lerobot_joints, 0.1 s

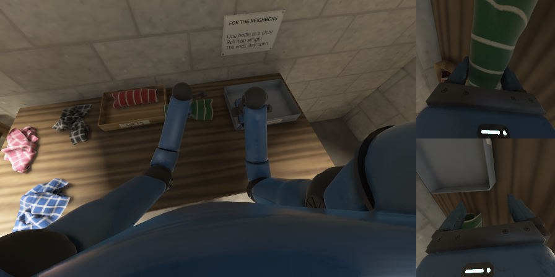R joints 3 9 124 1 -113 -92, 506 -234 129, 34 0 -94, -94 1 -34, 93. L joints -26 29 86 -10 -92 113, 632 -5 95, 41 0 -91, -91 1 -41, 68. Torso joints 658. Base. Camera 95 -13 745, 47 -9 -88, -19 -98 0
{"right_j1.pos": 3.0, "right_j2.pos": 9.1, "right_j3.pos": 124.1, "right_j4.pos": 1.0, "right_j5.pos": -113.4, "right_j6.pos": -91.9, "right_grip.pos": 99, "left_j1.pos": -25.6, "left_j2.pos": 28.6, "left_j3.pos": 85.9, "left_j4.pos": -10.3, "left_j5.pos": -92.5, "left_j6.pos": 112.7, "left_grip.pos": 72, "t1.pos": 657.6, "forward.pos": 0.0, "left.pos": 0.0, "turn_left.pos": 0.0}

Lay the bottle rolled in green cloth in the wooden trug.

{"right_j1.pos": 3.0, "right_j2.pos": 9.0, "right_j3.pos": 124.3, "right_j4.pos": 1.0, "right_j5.pos": -113.4, "right_j6.pos": -91.9, "right_grip.pos": 99, "left_j1.pos": -24.5, "left_j2.pos": 29.9, "left_j3.pos": 89.2, "left_j4.pos": -10.2, "left_j5.pos": -95.4, "left_j6.pos": 111.0, "left_grip.pos": 64, "t1.pos": 657.8, "forward.pos": 0.0, "left.pos": 0.1, "turn_left.pos": 0.0}
